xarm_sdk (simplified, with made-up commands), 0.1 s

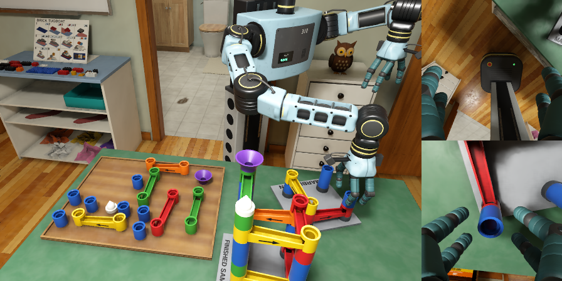R 587 -206 108, 3 3 -100, -84 54 -1, 51, tips 19 -34 132, 19 33 131, -19 33 131, -19 -33 131. L 423 103 305, 0 0 -100, 0 -100 0, 112, tips 19 66 131, 19 -66 131, -19 -66 131, -19 66 131. Base. Camera 867 -847 661, -70 45 -55, 54 84 1
right.set_servo_cartesian([586.6, -206.0, 108.4, -179.5, 2.7, -122.5])
right.set_gripper_position(390)
right.move_thumb(18.6, -34.1, 131.5)
right.move_index(18.6, 33.3, 131.5)
right.move_middle(-18.6, 33.4, 131.4)
right.move_ring(-18.6, -33.5, 131.3)
left.set_servo_cartesian([423.3, 102.7, 304.8, -180.0, 0.1, 0.0])
left.set_gripper_position(850)
left.move_thumb(18.6, 66.1, 131.0)
left.move_index(18.6, -66.1, 131.1)
left.move_middle(-18.6, -66.1, 131.0)
left.move_ring(-18.6, 66.1, 131.0)
base.move(0.0, 0.0, 0.0)

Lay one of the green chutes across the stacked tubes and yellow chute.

right.set_servo_cartesian([555.0, -241.0, 128.6, -179.8, 2.2, -123.1])
right.set_gripper_position(483)
right.move_thumb(18.6, -38.2, 131.5)
right.move_index(18.6, 38.3, 131.5)
right.move_middle(-18.6, 38.4, 131.4)
right.move_ring(-18.6, -38.5, 131.3)
left.set_servo_cartesian([423.3, 102.8, 304.7, -180.0, 0.1, 0.0])
